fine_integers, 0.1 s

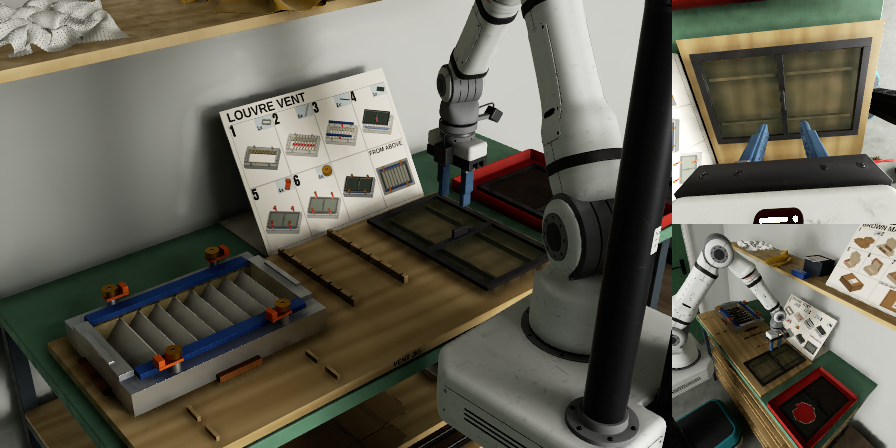R 484 -208 136, 0 -1 -100, -100 6 0, 45. Camera -490 947 886, 66 -58 -48, -66 -75 -1
48380,-20826,13626,21553,-22808,110,4520

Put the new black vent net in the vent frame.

48388,-21904,10805,21550,-22811,101,4520
